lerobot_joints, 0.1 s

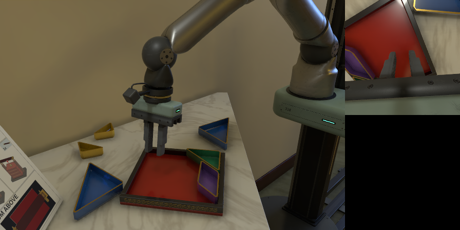R joints 1 50 -10 73 13 52 -31, 702 -67 83, 13 3 -99, 29 -96 1, 24. Torso joints 494. Camera 1093 437 449, -61 -68 -40, -74 67 -1
{"j1.pos": 1.1, "j2.pos": 49.6, "j3.pos": -9.6, "j4.pos": 72.7, "j5.pos": 12.8, "j6.pos": 51.7, "j7.pos": -31.1, "grip.pos": 22, "t1.pos": 493.9}

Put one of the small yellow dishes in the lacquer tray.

{"j1.pos": 5.0, "j2.pos": 52.2, "j3.pos": -11.2, "j4.pos": 68.3, "j5.pos": 15.9, "j6.pos": 49.5, "j7.pos": -26.1, "grip.pos": 22, "t1.pos": 493.8}
